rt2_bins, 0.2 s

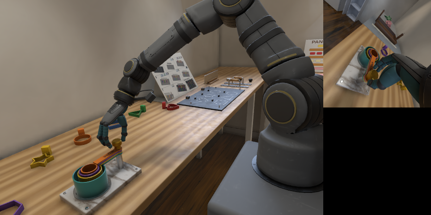R 490 120 970, 1 -1 -100, 28 96 -1, 33, tips 13 16 104, 20 62 106, 5 62 105. Base. Camera 48 472 1254, 57 -76 -33, -81 -58 -7

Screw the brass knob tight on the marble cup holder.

0 128 127 128 129 129 185 150 128 128 128 128 128 128 128 128 128 128 128 128
